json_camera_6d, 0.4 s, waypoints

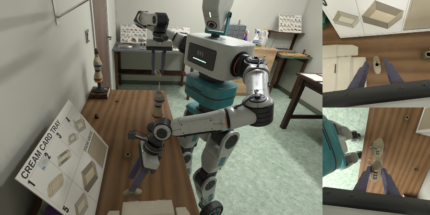R -20 -193 1067, -6 87 49, -98 3 -17, 37. L -109 280 744, -44 82 37, -18 -48 86, 50. Base. Camera 667, 7 -87 -48
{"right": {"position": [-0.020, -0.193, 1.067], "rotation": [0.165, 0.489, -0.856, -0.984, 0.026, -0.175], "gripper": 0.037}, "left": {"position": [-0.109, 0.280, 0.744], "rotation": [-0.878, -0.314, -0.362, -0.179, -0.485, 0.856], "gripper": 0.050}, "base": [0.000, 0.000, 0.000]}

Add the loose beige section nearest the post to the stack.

{"right": {"position": [-0.009, -0.148, 1.014], "rotation": [0.163, 0.490, -0.856, -0.985, 0.026, -0.173], "gripper": 0.027}, "left": {"position": [-0.109, 0.280, 0.744], "rotation": [-0.878, -0.314, -0.362, -0.180, -0.485, 0.856], "gripper": 0.050}, "base": [0.000, 0.000, 0.000]}
